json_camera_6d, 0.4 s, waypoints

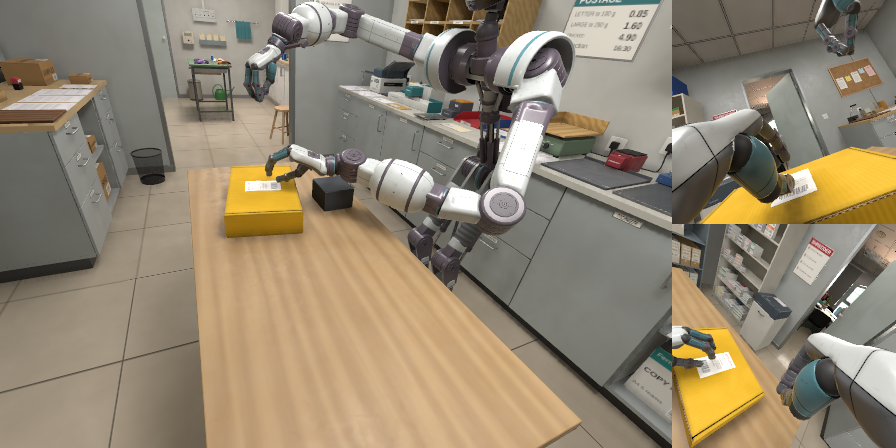R -264 -448 1109, -14 88 46, -69 24 -68, 0, tips 17 56 148, 27 64 154, 4 62 154. L -195 -165 1029, -82 46 36, 57 57 59, 22, tips 21 -37 153, 30 -79 154, 5 -79 154. Base. Camera 525, 7 -85 -52
{"right": {"position": [-0.264, -0.448, 1.109], "rotation": [0.708, 0.409, -0.576, -0.693, 0.243, -0.679], "gripper": 0.000, "thumb": [0.017, 0.056, 0.148], "index": [0.027, 0.064, 0.154], "middle": [0.004, 0.062, 0.154]}, "left": {"position": [-0.195, -0.165, 1.029], "rotation": [-0.065, -0.685, 0.726, 0.574, 0.569, 0.588], "gripper": 0.022, "thumb": [0.021, -0.037, 0.153], "index": [0.030, -0.079, 0.154], "middle": [0.005, -0.079, 0.154]}, "base": [0.000, 0.000, 0.000]}

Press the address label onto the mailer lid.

{"right": {"position": [-0.265, -0.448, 1.109], "rotation": [0.705, 0.405, -0.582, -0.696, 0.241, -0.676], "gripper": 0.000, "thumb": [0.019, 0.046, 0.150], "index": [0.033, 0.066, 0.155], "middle": [0.005, 0.066, 0.155]}, "left": {"position": [-0.241, -0.165, 1.017], "rotation": [-0.061, -0.686, 0.725, 0.560, 0.578, 0.594], "gripper": 0.022, "thumb": [0.021, -0.037, 0.153], "index": [0.030, -0.079, 0.154], "middle": [0.006, -0.079, 0.154]}, "base": [0.000, 0.000, 0.000]}
